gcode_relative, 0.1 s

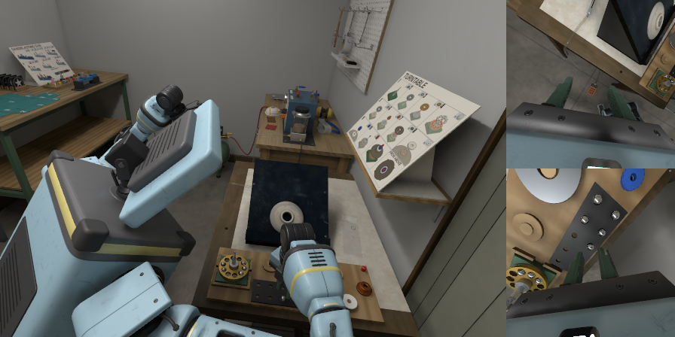R 450 -283 66, 0 0 -100, 7 -100 0, 26. L 484 272 281, 38 -19 -91, -42 -91 1, 65. Base. Camera 26 -569 756, 58 64 -51, 77 -63 8

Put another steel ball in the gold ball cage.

T1 G91 G1 X0.3 Y0.0 Z-0.9
